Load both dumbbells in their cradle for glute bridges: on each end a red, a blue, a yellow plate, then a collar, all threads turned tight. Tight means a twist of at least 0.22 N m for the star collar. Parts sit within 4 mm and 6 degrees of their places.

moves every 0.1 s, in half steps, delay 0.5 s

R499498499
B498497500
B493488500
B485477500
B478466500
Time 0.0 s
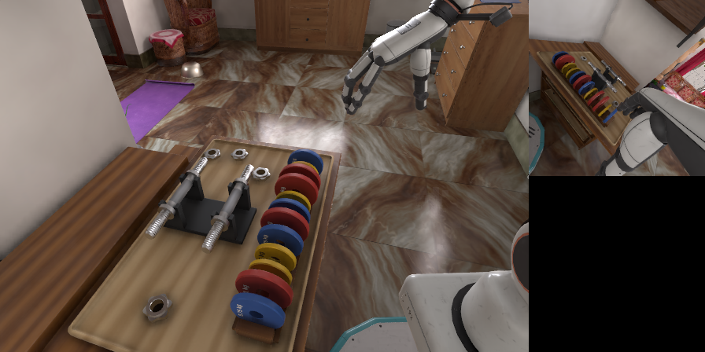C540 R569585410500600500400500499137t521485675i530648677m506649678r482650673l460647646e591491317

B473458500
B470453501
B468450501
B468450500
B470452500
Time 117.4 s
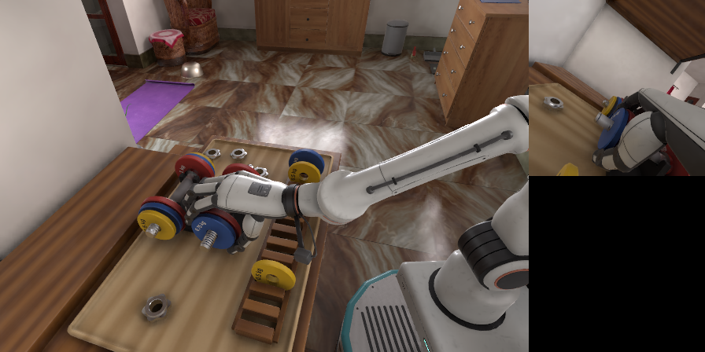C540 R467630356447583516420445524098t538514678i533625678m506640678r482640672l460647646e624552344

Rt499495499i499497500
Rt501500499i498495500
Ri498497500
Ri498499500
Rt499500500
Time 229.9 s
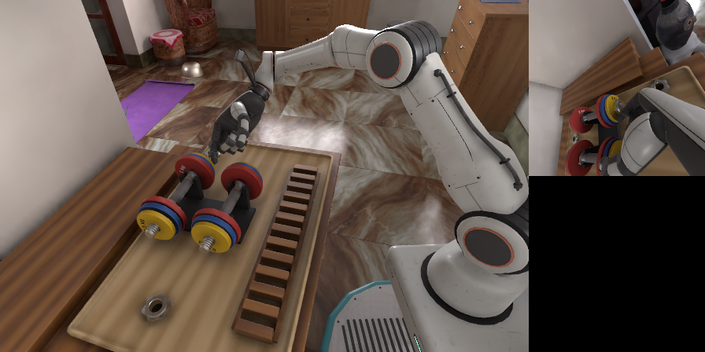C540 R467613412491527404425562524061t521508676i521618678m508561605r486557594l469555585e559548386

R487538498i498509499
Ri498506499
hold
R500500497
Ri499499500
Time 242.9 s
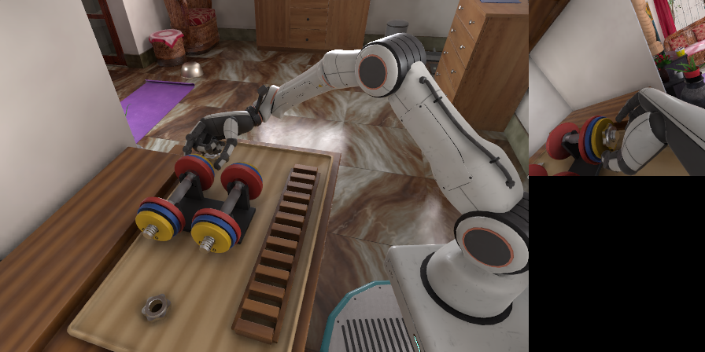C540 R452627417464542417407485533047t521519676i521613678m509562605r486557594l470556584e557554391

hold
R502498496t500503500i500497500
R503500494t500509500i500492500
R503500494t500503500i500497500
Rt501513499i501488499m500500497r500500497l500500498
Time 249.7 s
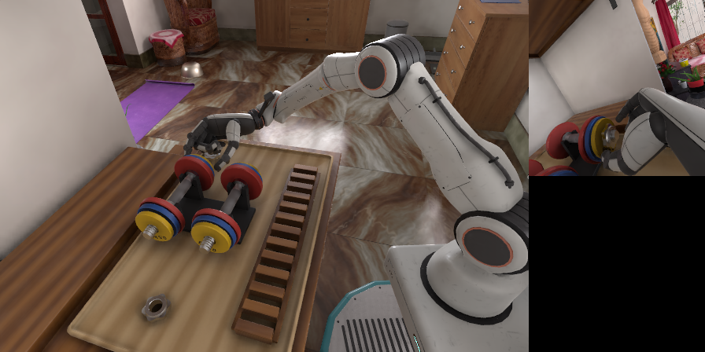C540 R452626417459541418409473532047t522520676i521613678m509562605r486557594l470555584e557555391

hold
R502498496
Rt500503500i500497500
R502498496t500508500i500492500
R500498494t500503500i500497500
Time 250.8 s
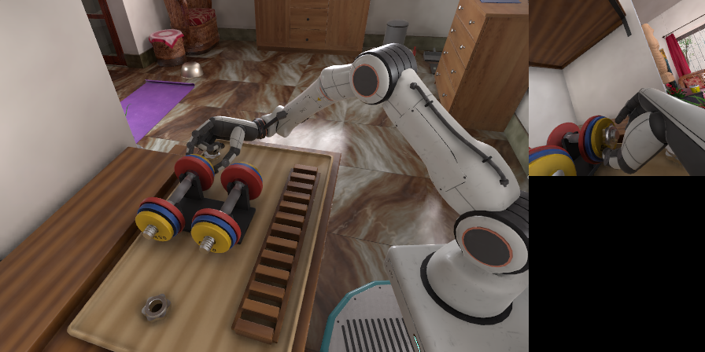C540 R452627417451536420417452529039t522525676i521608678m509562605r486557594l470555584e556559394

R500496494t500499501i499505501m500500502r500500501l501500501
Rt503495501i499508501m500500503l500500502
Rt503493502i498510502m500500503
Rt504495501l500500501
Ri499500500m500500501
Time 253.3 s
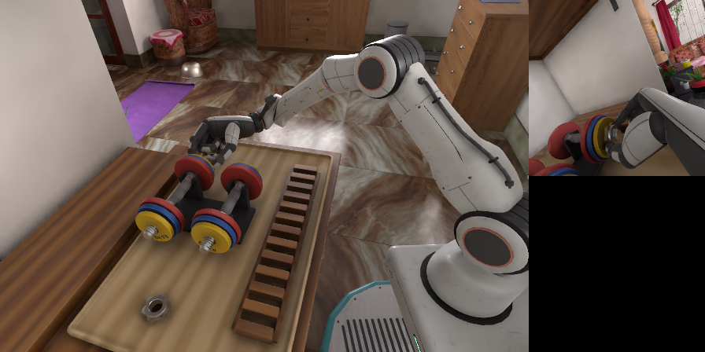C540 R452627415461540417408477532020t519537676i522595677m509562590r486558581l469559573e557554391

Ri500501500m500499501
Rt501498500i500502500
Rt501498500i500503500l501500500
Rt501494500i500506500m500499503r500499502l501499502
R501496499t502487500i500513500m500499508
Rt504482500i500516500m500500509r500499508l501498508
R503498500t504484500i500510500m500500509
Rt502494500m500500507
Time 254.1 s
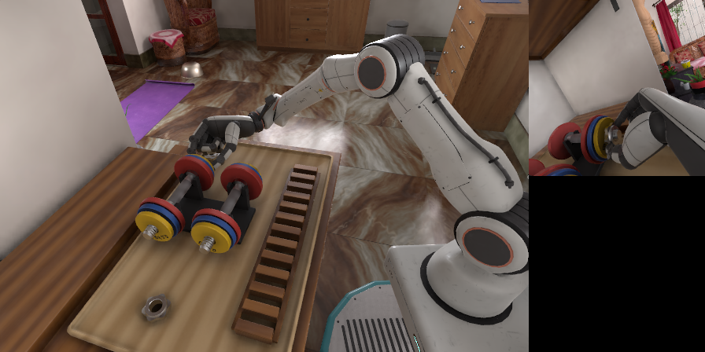C540 R452627415461540417408477532025t518534676i522598678m509562590r486559580l468559573e557554391

Rt500502500m500500505r500500503l500500502
Rm500501503r500500503l500500502
R503496500t499506500i500497500r500500505l501499503
R508484506t499505500i500496500r500500503
R516466515501504499500t500514499i501487499m500500497r500500499l501500499
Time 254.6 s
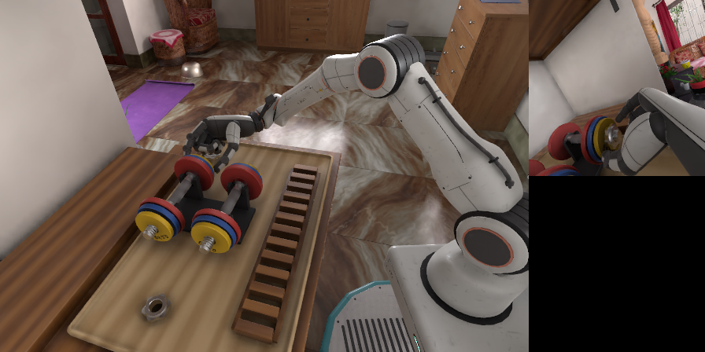C540 R452626416461540417408477532051t522516676i521614678m509561601r486557588l469556581e557554391

R525440521502510496500t500501500i500498500m500500501r500500501l500500501
R528418521500518492500i500502501l500500501
R525404518502524487500i499506501
R521402511503530486500
R514412506505532485500
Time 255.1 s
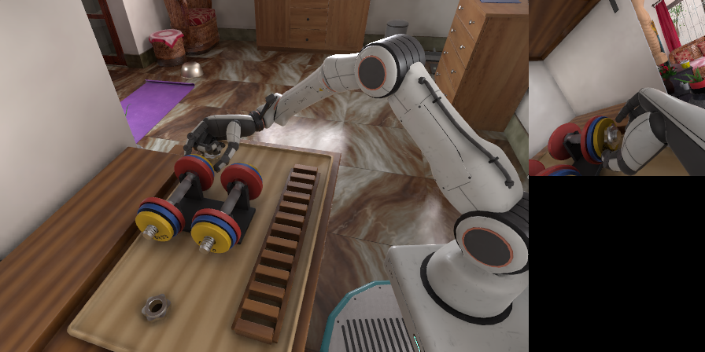C540 R453625417460540417408477533043t521522676i522610678m509562605r486557593l470555584e559552390

R508428503505532485500
R501444504503532483500
R497456503502530485500
R493464501503530486500
R492472500505532485500
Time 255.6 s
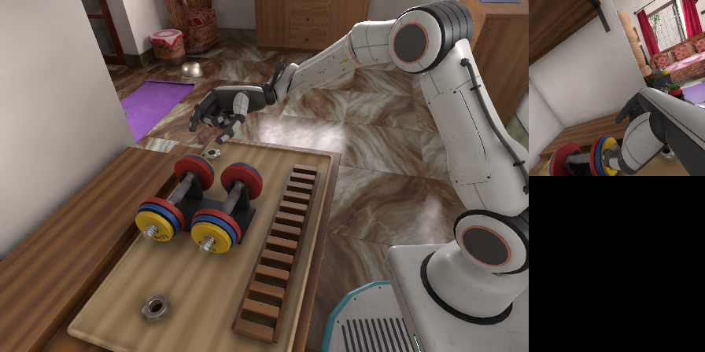C540 R458600423446546430417486555043t521522676i521610678m509562606r486557594l470556585e572533375

R490480501505534485500
R487484501503534483500
R485490498503532483500
R485492498505530485500
R486496499503528486500
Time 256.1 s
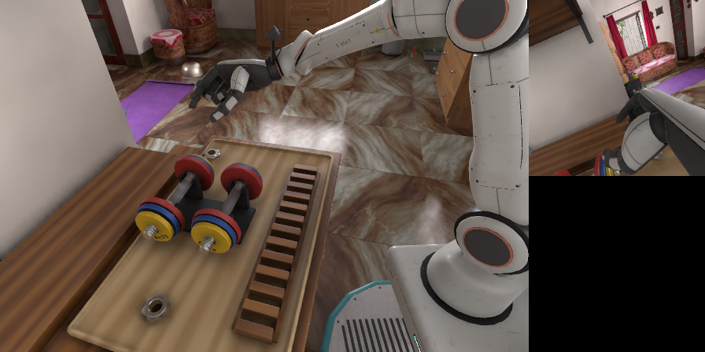C540 R457590425436555447434495575043t521522676i521610678m509562606r486557594l470556585e580522357

R489498500503522489500
R489500500503520489500
R490500501502518490500
R492500500503518492500
R492504500500516492500
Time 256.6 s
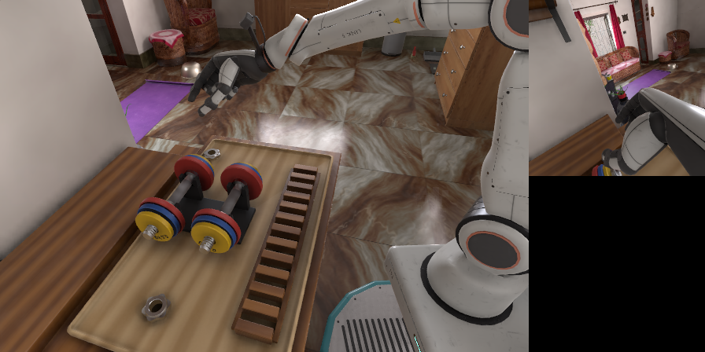C540 R453587427431566470461501592043t521522676i521610678m509562606r486557594l470556585e584519347

R492500500502516493500
R494506503502518490500
R494508503502522490500
R494512505502522490500
R494520508502524487500
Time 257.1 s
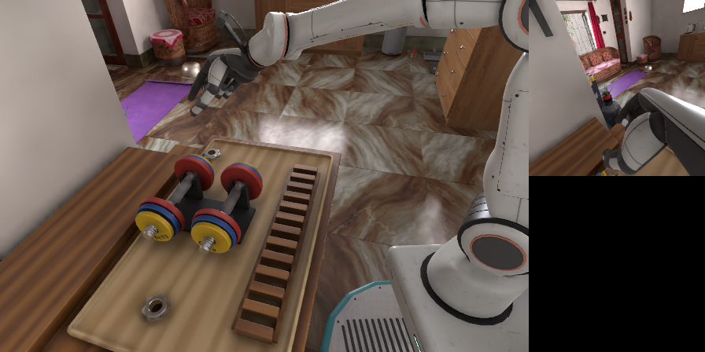C540 R450588428433572482476502597043t521522676i521610678m509562606r486557594l470556585e583519345

R497534511503530486500
R504552516503530486500
R513572520503526489500
R522590523502522490500
R526594525502518493500
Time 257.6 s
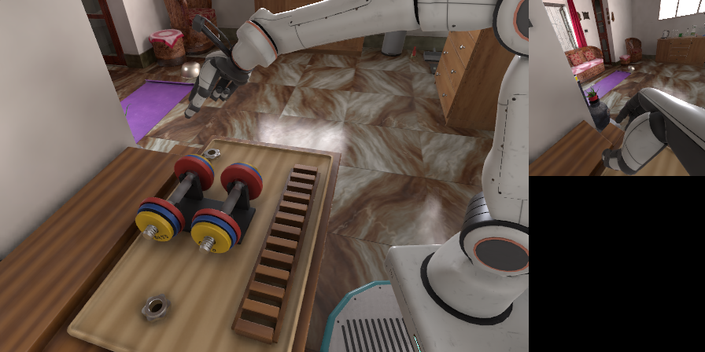C540 R448591430438579496497502600043t521522676i521610678m509562606r486557594l470556585e578520345

R532598525502516493500
R532596525502514493500
R526582522502512493500
R519560515502510496500
R512534508500508497500
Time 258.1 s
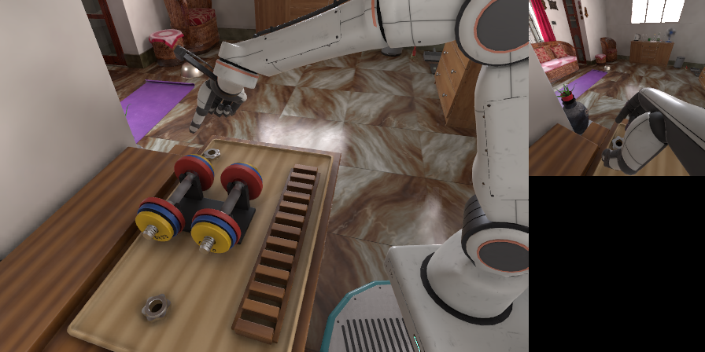C540 R452611437447584511519499598043t521522676i521610678m509562606r486557594l470556585e569524349

hold
hold
hold
hold
hold
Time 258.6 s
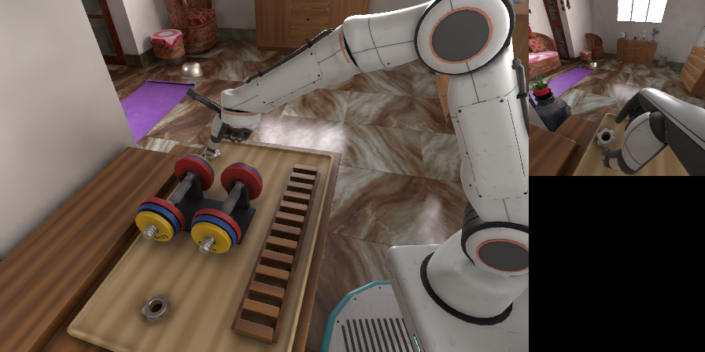C540 R458631442452586517529497596043t521522676i521610678m509562606r486557594l470556585e562528353

hold
R503498500
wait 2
R499498501
R488506508
R477518513
R471528516
R473534515
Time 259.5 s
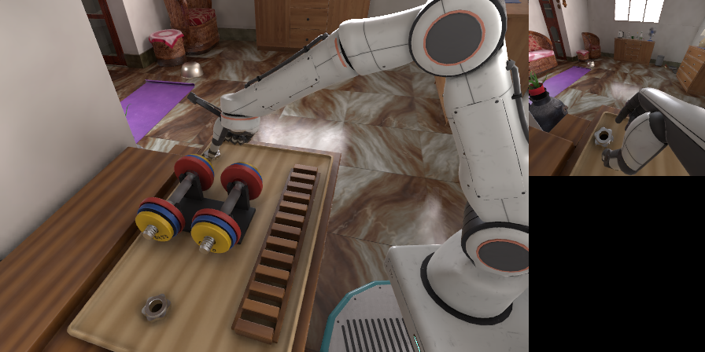C540 R459631442453587517530497595043t521522676i521610678m509562606r486557594l470556585e562528353

R484534509
R496528504
R501514499
hold
R501504499
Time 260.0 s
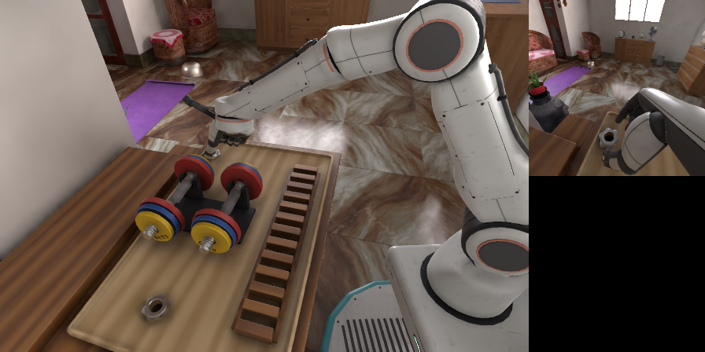C540 R453637446454587517530497596043t521522676i521610678m509562606r486557594l470556585e555533357

Rt499500501
Rt499504501i500497500
Rt499510501i500491500
Rt499513500i500487500
Rt499514500i500487500
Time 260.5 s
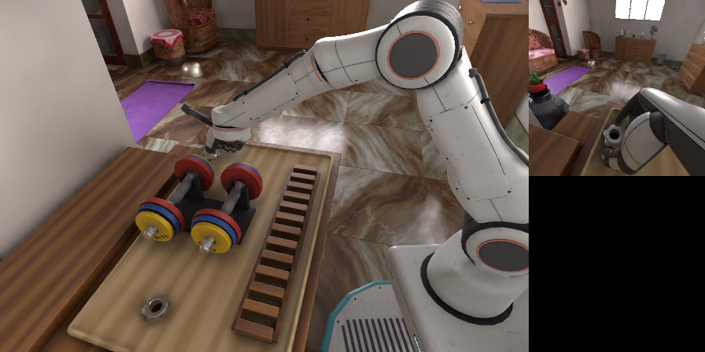C540 R452641446453587516529498596042t522523676i521610678m509562606r486557594l470556585e553534358

Rt499513499i500494500
Rt498502499i500501500
Rt499509498i501492498m500500498r500500498l500500499
Rt499508498m500500497r500500497l500500497
Rt499510498i501491498m500500496r500500497
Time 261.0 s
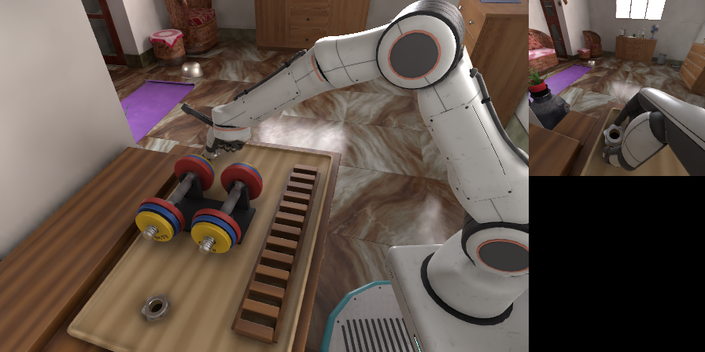C540 R452641446453587516529498596029t523530678i521598679m509562606r486557594l470556585e553534358

Rr500501497l501500497
Ri500495499m500500498
hold
hold
hold
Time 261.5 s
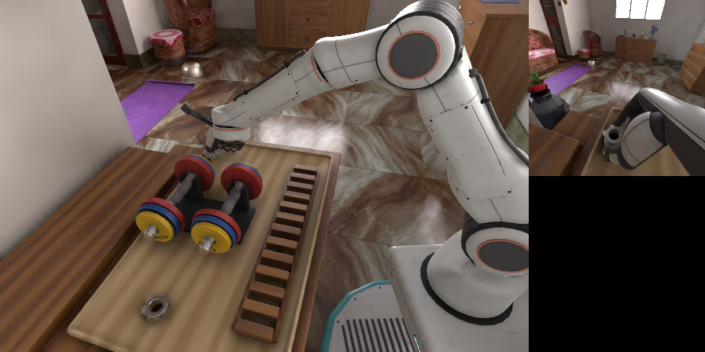C540 R452641446453587516529498596027t524530677i522595678m509562602r486557591l469556582e553534358

R501484501
R501462501
R500428500i501494499m499500499l500501500
R503408497t500505499i501494499r499500499l500501499
R502394496501498499500t500504499i501495499m500500498
R502396493500496497500t499497501i499504501m500500505r500499505l500499504
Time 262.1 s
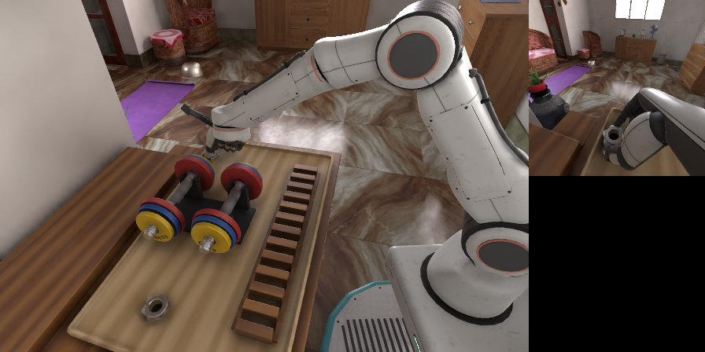C540 R452639447453587517530498595023t522535676i521594678m509562601r486558589l470556581e553534358

R500434492t499499501i499502501r500499505
R502478496t500509499i501491498m500500502r500500501l501500501
Rt500500501i500502501m500500502r500500501l501500501
Ri499505501
hold
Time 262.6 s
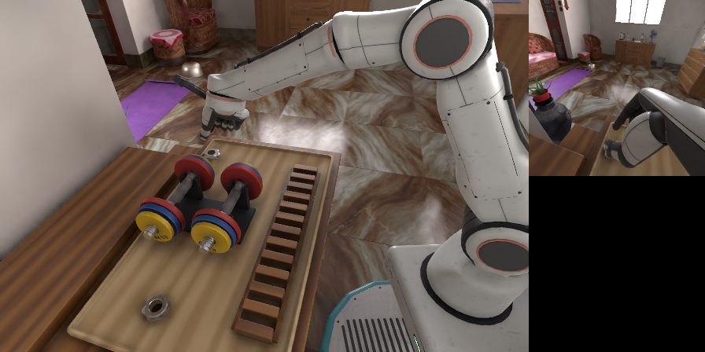C540 R452616446454587517528497596013t522541675i523588677m509562600r486558590l470556581e561528354

R509508495t500492500i499508500
R517522492t500489500i500512500
R524544488501500501500t500484500i500516500
R533564486501502501500
R529568487
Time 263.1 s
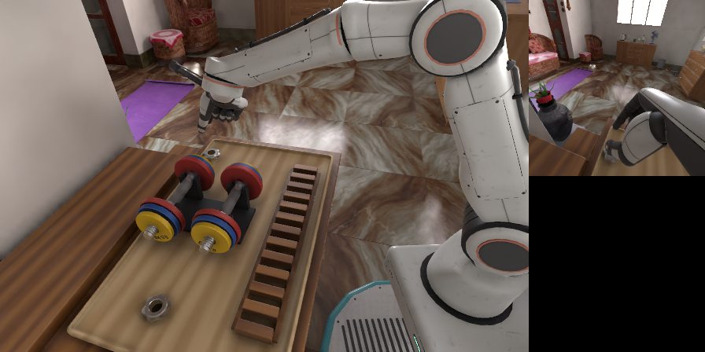C540 R452614446454587516528497596017t522540677i522593678m509562606r486557594l470555585e562528353

R517554492t500498500
R507532496
R503512497
hold
hold
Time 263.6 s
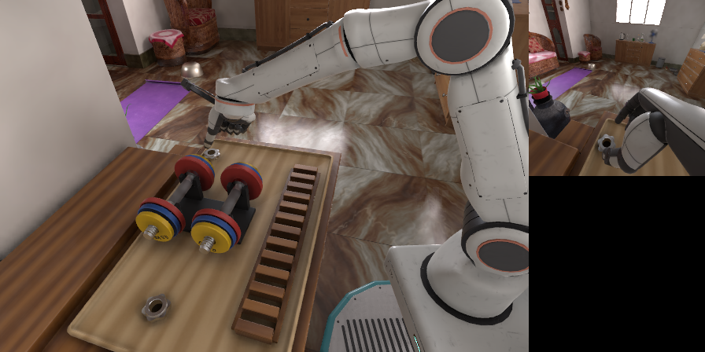C540 R458628443453587517529496596042t521523677i522610678m509562606r486557594l470555585e563527353

R488504508
R477514516501500501500
R472528520
R474534516
R484534509
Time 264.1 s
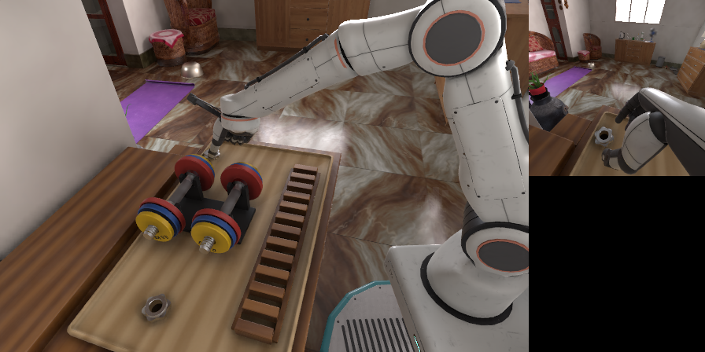C540 R458632442453587517529496596042t521523677i522610678m509562606r486557594l470555585e561528353

R494526503
R500514500
hold
R501504499500500500500
hold
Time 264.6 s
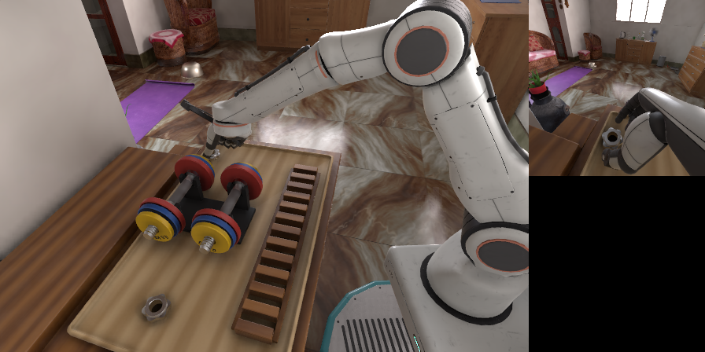C540 R452640447453587517529496596042t521523677i522610678m509562606r486557594l470555585e554534358

hold
Rt499504500i500497500
Rt499509500i500492500
Rt499513500i500488500
Ri500488500
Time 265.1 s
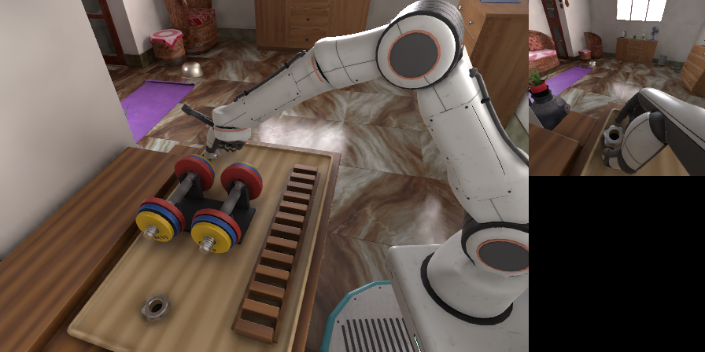C540 R452641447452586517528497596042t522523677i522610678m509562606r486557594l470555585e553534358

Rt499512500i500495500
Rt499506499i500495499m500500499
Rt499506498m500500498r500500498l500500498
Rt499509498i501492499m500500497r500501497l500501497
Rt499510498m500500497r500501497
Rm500500497r500500498
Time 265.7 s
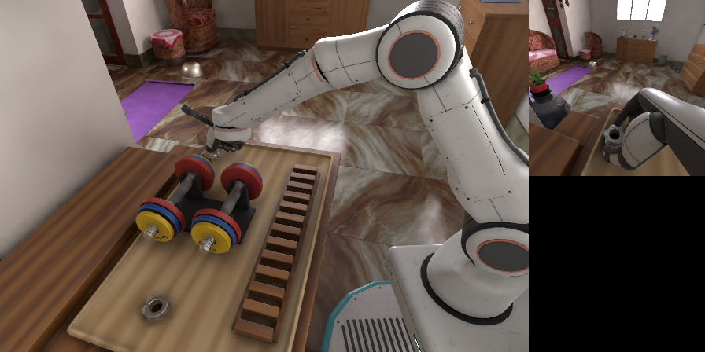C540 R451641446452586516528497596029t523530677i521599678m509562605r486557594l470555585e553534358

Rl500500499
Rr500500499
hold
hold
hold
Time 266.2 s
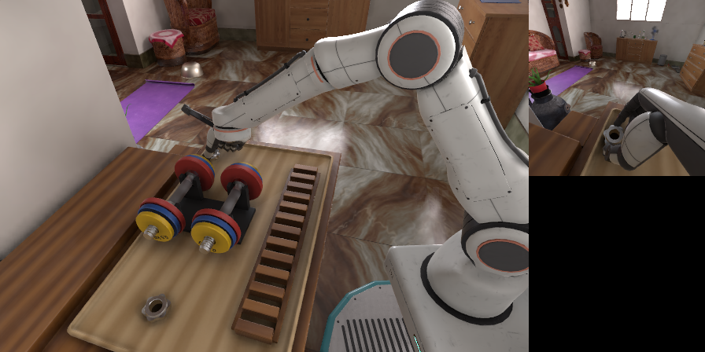C540 R452641447452586517529497596027t523531677i522597678m509562601r486558590l470556582e553534358

hold
hold
R501500501
R501498501
hold
R501498499
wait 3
Rt500504499i500497499
Rt500499500i500501500
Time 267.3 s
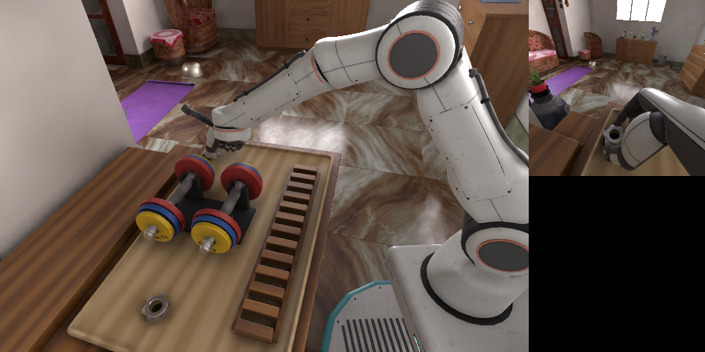C540 R452641447453586517529497596026t522532677i522597678m509562601r486558590l469556581e553534358

R500498500t500497500
Rt500497500i500502500
Rt500496500i500503500
Rt501496500i500504500
Rt500493501i500508500m500500502r500500502l500500501
Ri500506500m500500503r500500503l500500502
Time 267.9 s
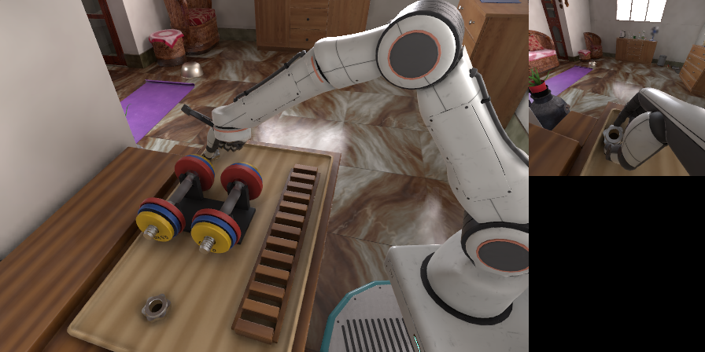C540 R452641447453587517529497596027t521532676i522598678m509562601r486558590l469556581e553534358

Ri500503500
Rt499497500m500500503r500500502l501500502
hold
Rl501499501
hold
hold
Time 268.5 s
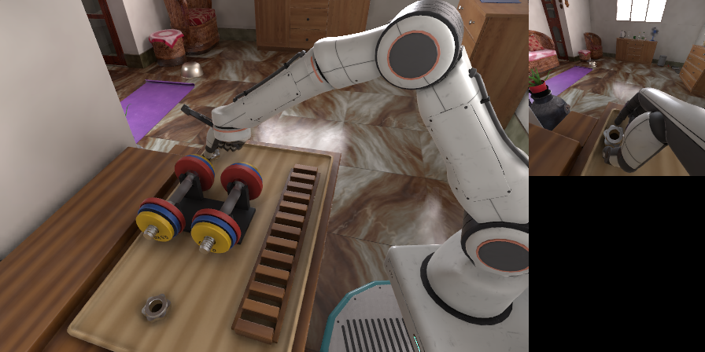C540 R452641447453586517529497596037t522526677i522606678m509562603r486557592l469556583e553534358

hold
R501498499497498500500t498499500
R501496501496496501500
R503494503494496503500
Rt500501500
Rt501503500
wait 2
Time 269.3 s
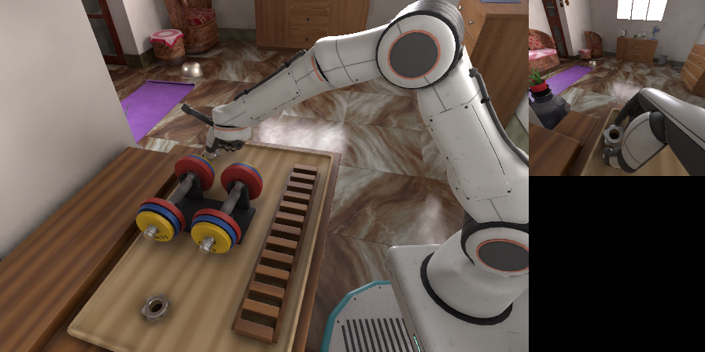C540 R451641447452587514527499596038t521524677i522606678m509562605r486557593l470555584e554534359

hold
Rt500506500i499494500
Rt500511500i499488500
Rt500504499i500495499
Rt501513497i502487497m500500497r500500497l500501498
Rt501506499i502494499m500500496r500500496l500501497
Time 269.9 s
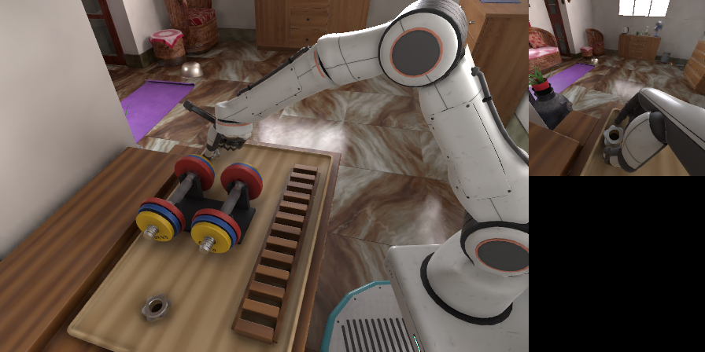C540 R452640447452587513526500596036t521527677i522606678m509562605r486557593l470555584e554534359

hold
Rt501505499i500496499m500500497l500500498
Rt501508499i500493498r499501498
Rt501509499i500492498m500500498l501500498
Ri501491498
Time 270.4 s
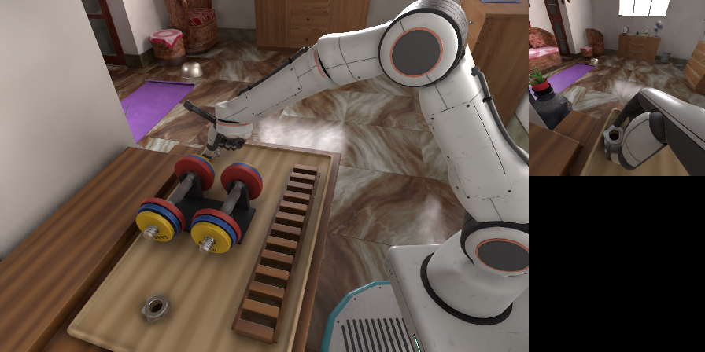C540 R452640447452587513527500596022t521536676i522596678m509562602r486557590l470556582e554534359

Rt501510498i501490498m499500498r500500499
R501502499t501512498i501488498r500500499
R501504499t501513497m500500498r500501498l500501499
R501506499t501514497i502486497
Rt501515496i502485496l500501499
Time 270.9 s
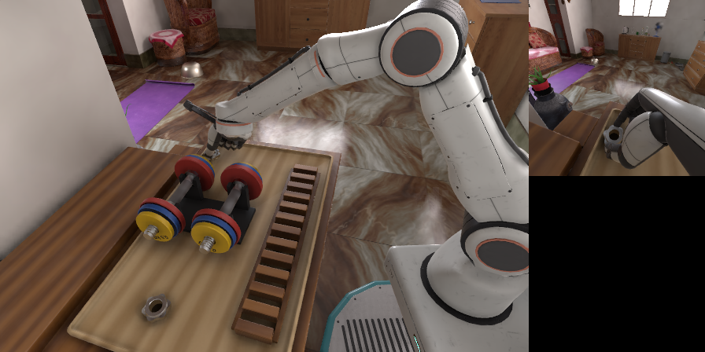C540 R452640447452587513526500596021t521537676i522596677m510562599r486558588l470556580e555534359

Rt501516496i502484496m500501499r500500499l501500499
Rt501517496i502483496m500501498
Rt501518496i502482496r500500498l501500499
Rt502519495i503481495r500501498l500500499
Rt502520495i503480495m500500499
Rt501521495i503479494l500500499
Rt501522495m500500499r500500499
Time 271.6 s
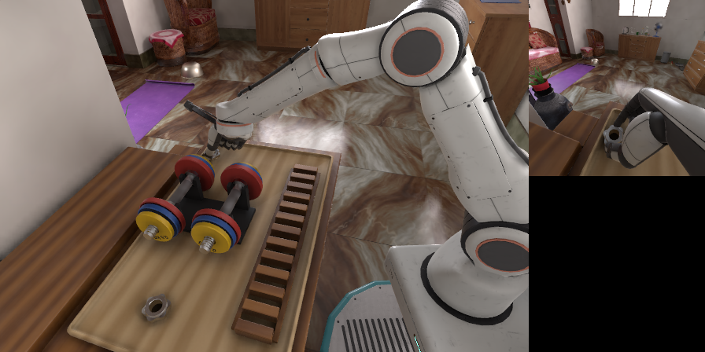C540 R452640447451586513526500596021t521537676i521595678m509563595r486558586l470557577e555534359

Rt501523494i503478493m500500499l501501499
Rt501524493i503477493m500500498r500501499l501501499
R500496500t502525493i504476493r499501499
R501478499t502526493i504475493r499501498l500500499
R501448499t502527492i504474492m500501499l500500498
R501414499t503525494i503476493m500501498r500501497l500501498
R503398497499498499500t503528492i503473491m500501497l500501498
R500390494t504530491i504471490
R498396483500494494500t504532490i505469490
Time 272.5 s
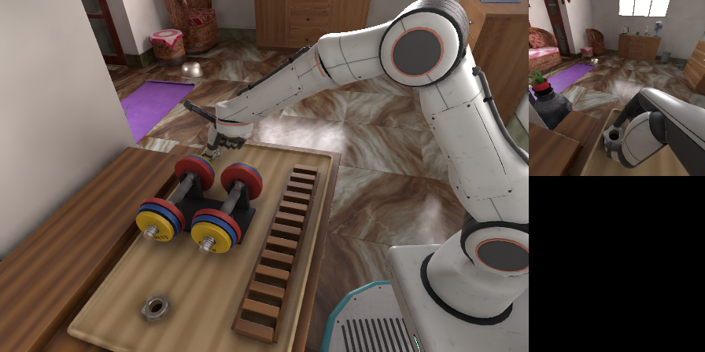C540 R452637447452587513526500596020t521538676i522594678m510563593r485560582l469558575e555533359

R490406463505488487500t504533490
R485426446506482480500i504468489
R480456431507478475500t501513496i500489496r500501499
R480478429508476473500t498483506i496517506m499498511r500497510l501497508
R484490441508480479500
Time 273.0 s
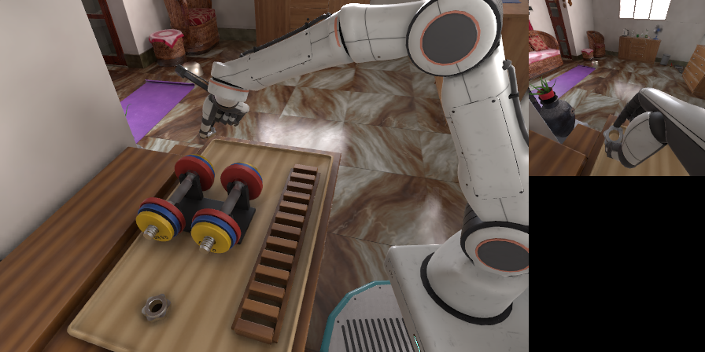C540 R451613445453587512524500597020t521538676i522594678m510564590r486561580l468559573e563527354

R493496469503490489500
Rt500494501m500500503
Rm500500503r500500503l501500502
R503498500500500500500m500500503r500500503l501500502
Rm500500503r500500503l501500502
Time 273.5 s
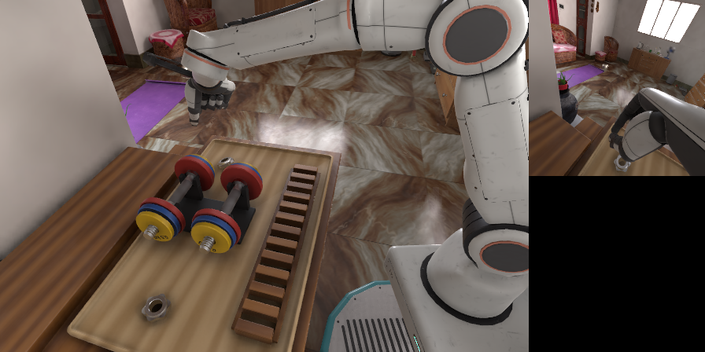C540 R447602428471595512504489599010t521545677i522589678m509562599r486558589l469556580e563526348

Rm500500503l500500502
R501498499l500499502
R501500499500498500500t500496500i500504500
R503504500500492500500t500491500i500509500m499501501
R506510503499484501500t500486500i500514500
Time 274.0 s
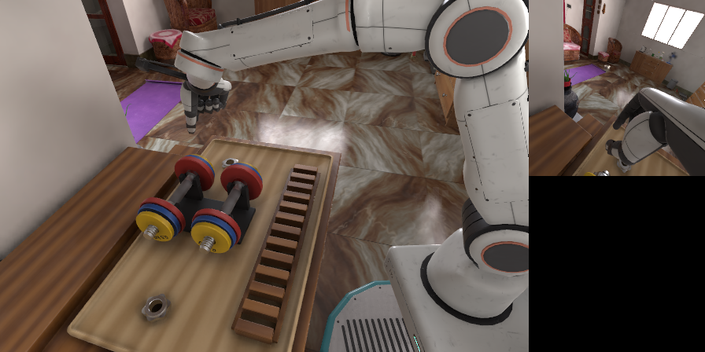C540 R447602428472595511504489599013t521542677i522591678m509562603r486558593l470556583e563526347

R508516506497476503500t500485500i500515500
R511520506497470503500t500489500i499511500
R514522506496466501500m501500500
R515518508496464501500
R515516510497464503500
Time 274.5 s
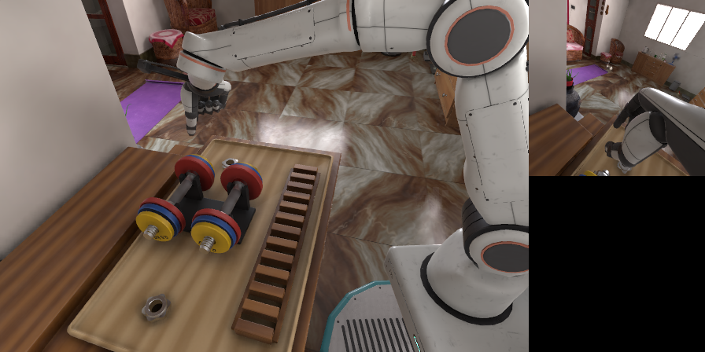C540 R447603428471595509498490599026t521534677i522599678m508562606r486558593l469555585e564525348

R517514512497466503500
R517512512497468503500
R515508510497470503500
R515508510497472503500
R515506510496472501500
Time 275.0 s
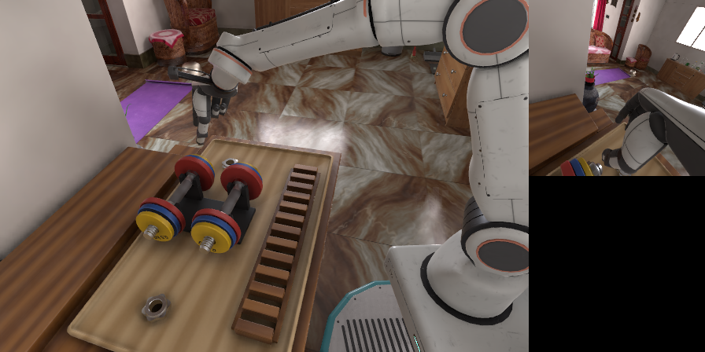C540 R450609430470595496467493594042t521523677i521610678m509562606r486558593l469555585e570523350

R515506510496470501500
R518506511497468503500
R521506513497466503500
R521504513494466503500
R519504515494464503500
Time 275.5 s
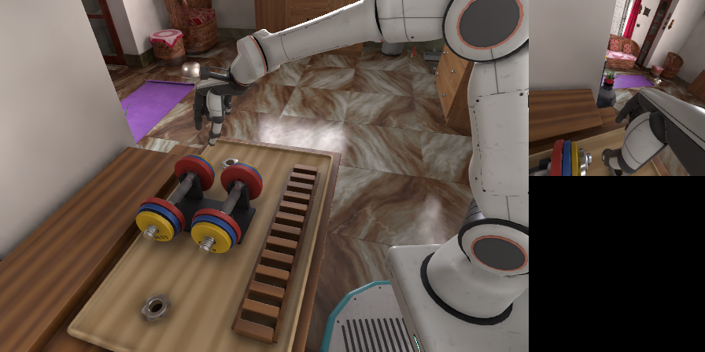C540 R454613432472595484440496580042t521523677i521610678m509562606r486558593l469555585e572524354

R519504515494464503500
R521506513494464503500
R521508513497464503500
R519510512497464503500
R519514512496464501500
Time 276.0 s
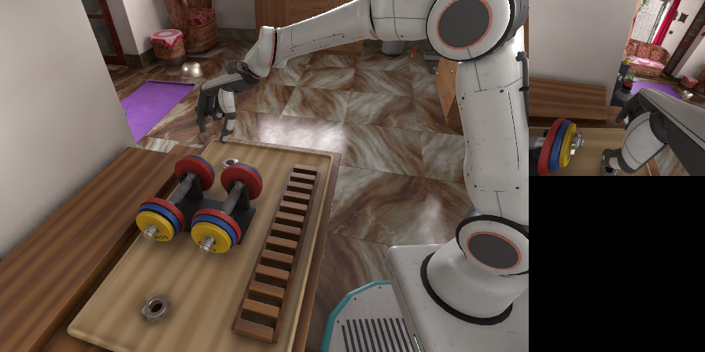C540 R460615436478594473417497556042t521523677i521610678m509562606r486558593l469555585e571527363

R517518509493464501500
R514524509494464500500
R512530508494464500500
R510536507494464500500
R507540504496466501500
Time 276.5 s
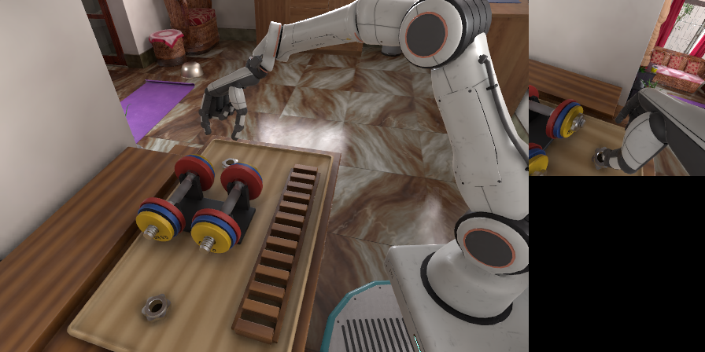C540 R464618439486593465404497528042t521523677i521610678m509562606r486558593l469555585e567535376

R503538500496474501500
R501530499497482500500
R501514499499490499500
hold
hold
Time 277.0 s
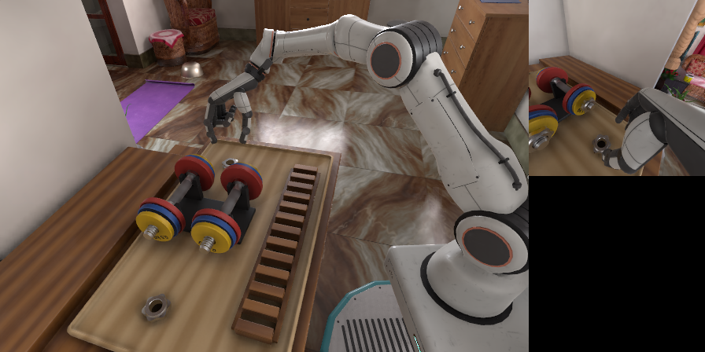C540 R468628441500591459400496492042t521523677i521610678m509562606r486558593l469555585e559551390

hold
R499508484
R497518473500498497500
R495528469502496496500
R498532472
